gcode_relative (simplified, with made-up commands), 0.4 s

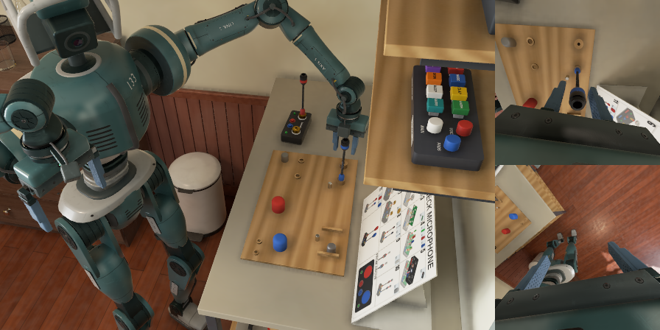R 321 -265 534, 0 0 -100, 0 -100 0, 110. L 473 494 157, 0 0 -100, 98 22 0, 43. Base. Camera 931 -518 1152, -46 55 -69, 80 59 -6

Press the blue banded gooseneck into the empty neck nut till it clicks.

T2 G91 G1 X-1.1 Y-0.9 Z-31.1 A-0.1 B0.2 C0.0 S43.5
